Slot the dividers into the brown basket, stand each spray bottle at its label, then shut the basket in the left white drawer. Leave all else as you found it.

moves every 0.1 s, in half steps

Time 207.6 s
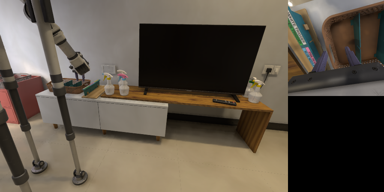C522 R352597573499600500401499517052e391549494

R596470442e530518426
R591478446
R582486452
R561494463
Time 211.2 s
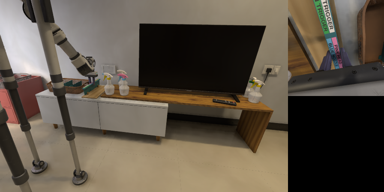C522 R376607576500600500401500515025e398548488

R500444500500490500500
R500436500500482500500e522484508
R499434502500474500500e527480512
R495436502500468500500e529478515
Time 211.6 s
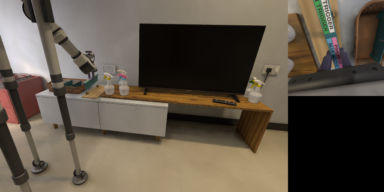C522 R376594576500600500400500503025e402545490

R482446504500462500500e520478520
R467460507500460500500e512478526
R449476511500460500500e501482530
R438490513500462500500e493484536
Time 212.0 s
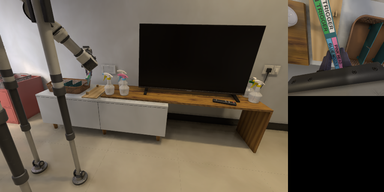C522 R369585577500600500403500475025e405541495

R430498515500462500500
R430500516500460500500
R428500516500460500500
R428500516502462501500
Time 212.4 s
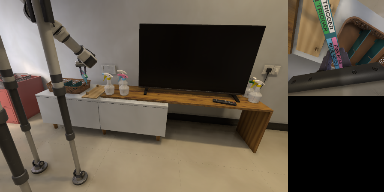C522 R354585580500600499415500448025e401537504

R428498516502462501500
R428498516500460500500
R428500516500460500500e474476546
R430500516502460501500e472476545
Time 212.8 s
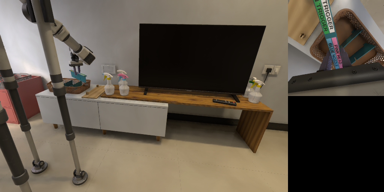C522 R339585583501600500433500426025e395533513

R430498516499462502500e467476543
R428498516499462502500
R432502515502460501500
R438508513502460501500
